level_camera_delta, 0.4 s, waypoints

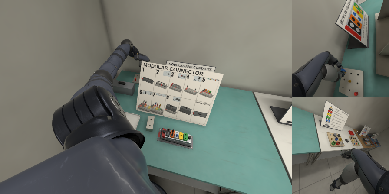R 495 309 -204, 0 100 0, 85 0 52, 96, tips 15 -12 123, 21 106 124, 4 106 125, -13 107 122, -28 104 102. L -11 543 738, 0 100 0, -90 0 -43, 0, tips 15 -37 124, 17 -55 126, 7 -45 63, -10 -43 56, -22 -42 51. Base. Head 59 49. Camera 646, 0 75 66, 100 0 0

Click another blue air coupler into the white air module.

R500500500 L464431454499516496500t501489496i502511495m500500500r500499500l500500500 B500500500
